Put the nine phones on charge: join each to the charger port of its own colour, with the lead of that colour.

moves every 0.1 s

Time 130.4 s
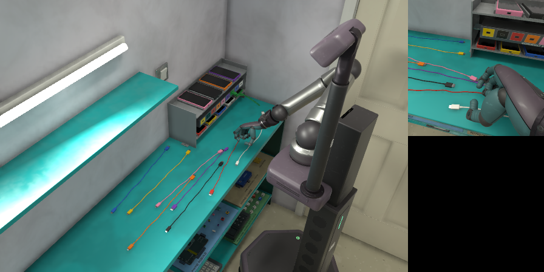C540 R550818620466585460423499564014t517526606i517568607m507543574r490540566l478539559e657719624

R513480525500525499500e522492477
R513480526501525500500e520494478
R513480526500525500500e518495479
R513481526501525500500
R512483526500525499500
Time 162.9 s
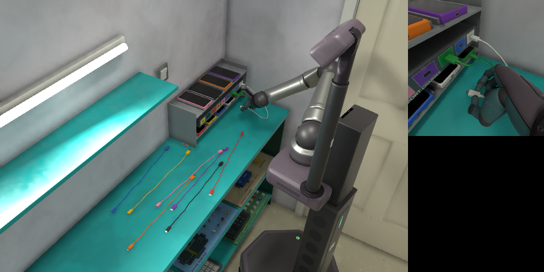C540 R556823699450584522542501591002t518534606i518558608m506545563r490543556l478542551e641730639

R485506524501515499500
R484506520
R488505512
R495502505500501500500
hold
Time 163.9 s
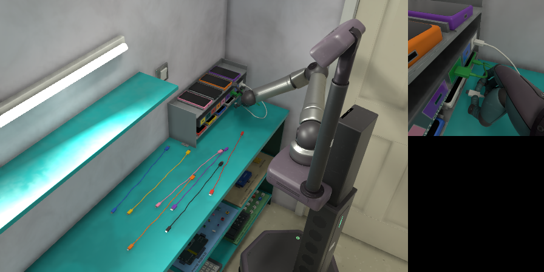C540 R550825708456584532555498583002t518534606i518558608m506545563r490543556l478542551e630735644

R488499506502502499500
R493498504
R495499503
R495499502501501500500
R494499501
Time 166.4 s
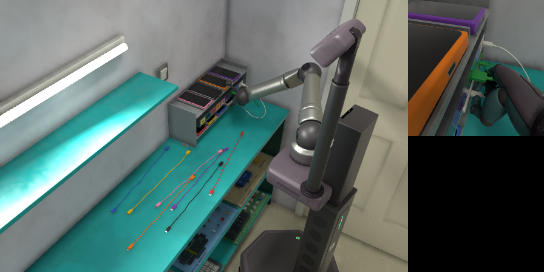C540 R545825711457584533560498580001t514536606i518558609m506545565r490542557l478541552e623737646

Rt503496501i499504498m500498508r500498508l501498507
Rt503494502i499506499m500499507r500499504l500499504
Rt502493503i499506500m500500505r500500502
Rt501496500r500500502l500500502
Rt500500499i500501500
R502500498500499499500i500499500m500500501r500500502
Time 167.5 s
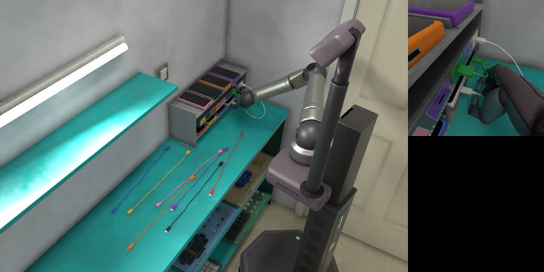C540 R550827708455584531556500583003t517534606i518560608m507543574r490540566l478540559e629736645

hold
Rt500502500
Rt500498500
Rt501504497i501493497m500500499r500500499
Rt500502500i500499500m500501500r500501500
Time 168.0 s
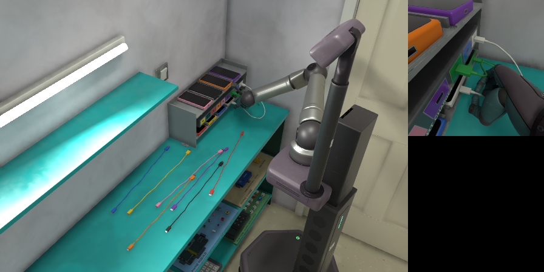C540 R550827708455584531556500583000t518537605i519554607m507543574r490540566l478540559e629736645

Rt501507497i501494497m500500499r500501499l501500499
Rt500500501i500503501m500500501r500500501l501499501
R496498501
R492497503i499503502l500500501
R488497505t500499501
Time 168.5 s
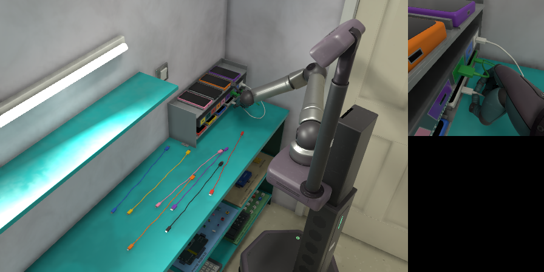C540 R548826708455584531556500583000t517537606i518557608m507543574r490540566l479539560e628736645

R487498504i499500500
R487498505i500500499
R487498504i500499499
R488498503t506500502
Rt507502500i501495497m500500499r500500499l500500499
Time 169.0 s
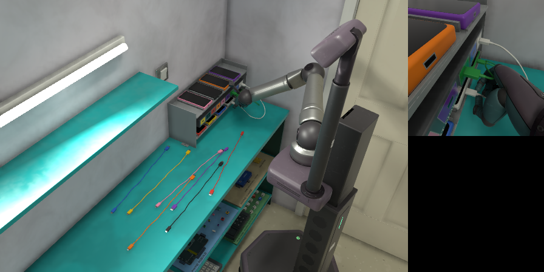C540 R547826709455584531557500582000t510538604i518558608m507543574r490540566l479539560e626737645

Rt508508497i502490494m500500497r500500497l500500497
Rt509510496i503488493r500500498l500500498
R492499501t508506499i502492496
R494499500t506497503i499500499m500500501r500500501l500500501
Rt505492505i496505500m500500503r500500502l500500502
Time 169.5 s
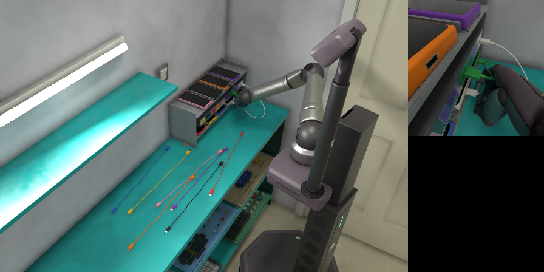C540 R547826710455584531557500582000t510539602i519559608m507543572r490540565l479539558e625737645

Rt506490506i498506500
Rt507490506i498506500
Rt509491505i499502500
Rt504498500
R503499498t501501499i500499500m499500500
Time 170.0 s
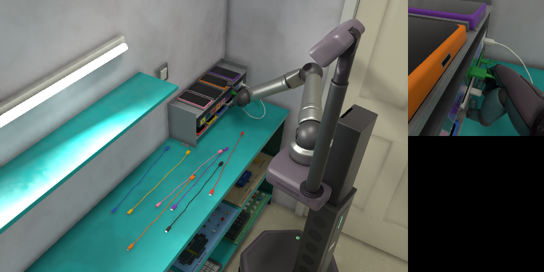C540 R544826710455584531556500583011t519528607i518564608m507543574r490540566l479539559e624737646

R512500493t499502499
R521500490
R521500490e518498496
R514499493e512498497
Re505501499
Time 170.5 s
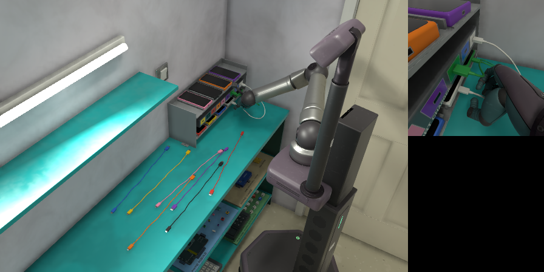C540 R551826707455584531556500583009t517530607i518564608m506543574r490540566l479539559e630736644

hold
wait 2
R501499500
R501499501 B500501500
R502499502 B499503500
R503499504 B499505500
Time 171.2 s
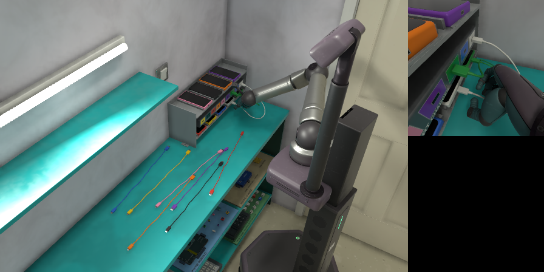C540 R551826707455584531556500583009t517530607i518564608m506543574r490540566l479539559e630736644

R504499505 B499507500
R505499507 B499508500
R506499509 B498510500
R508499510 B497511500
R509499512 B497513500
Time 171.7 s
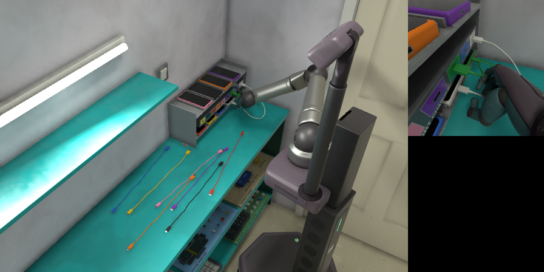C540 R550826707455584531556500583009t517530607i518564608m506543574r490540566l479539559e628736640

R509499513 B497513500
R509499515 B497514500
R510499516 B497515500
R511499517e505504500 B497516500
R511499517e505505500 B497517500
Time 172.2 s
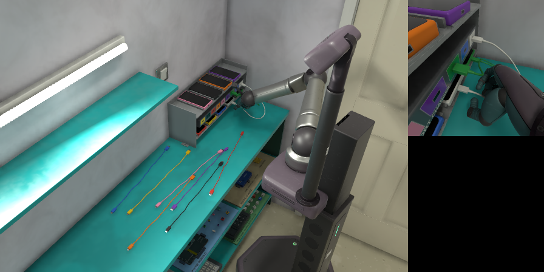C540 R550826707455584531556500583009t517530607i518564608m506543574r490540566l479539559e626736633

R511499517 B497517500
R512499518 B497517500
R512499518 B496517500
R512499518 B496517500
R512499517 B497517500
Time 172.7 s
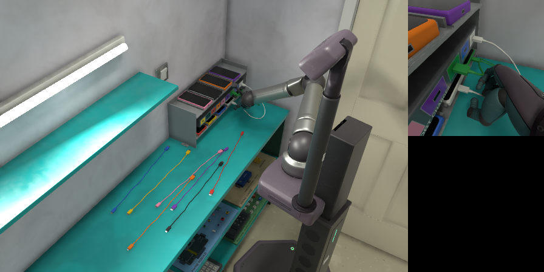C540 R550826706455584531556500583009t517530607i518564608m506543574r490540566l479539559e622737625

R511499517 B497517500
R510499517 B497516500
R510499516 B497515500
R510498514 B497514500
R509499514e502506501 B497513500
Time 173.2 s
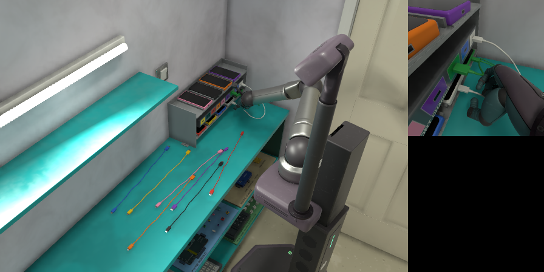C540 R550826706455584531556500583009t517530607i518564608m506543574r490540566l479539559e618738619

R508498512 B498511500
R508499511 B498510500
R507499510 B498509500
R506499508 B498508500
R504499505 B499506500
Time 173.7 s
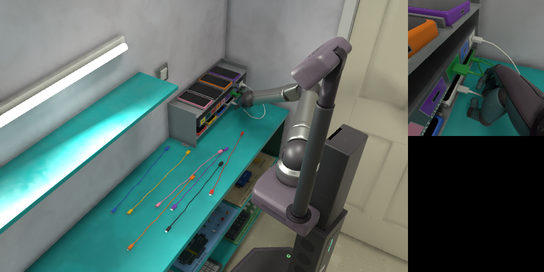C540 R551826707455584531556500583009t517530607i518564608m506543574r490540566l479539559e616740614

R503499504 B500504500
R502500502
hold
hold
hold
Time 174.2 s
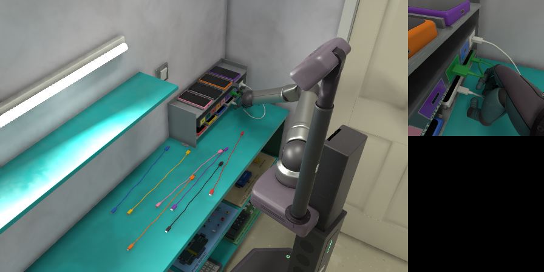C540 R551826707455584531556500583009t517530607i518564608m506543574r490540566l479539559e615740614

hold
R505488488i500501500
R510477476
R510467461t500499500
R506465451
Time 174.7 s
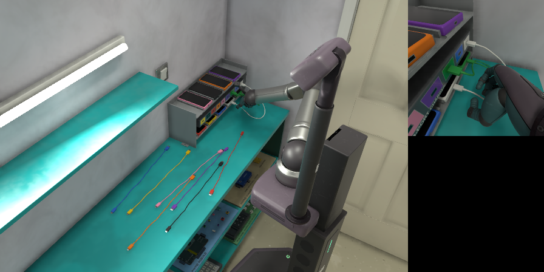C540 R553820700455584531556500583010t517530607i518565608m506543574r490540566l479539559e619734611

R500467445e521464479
R498468443t500497500i500503500
R493472441500498500500
R488477439499495500500
R478486438499490499500e505478486
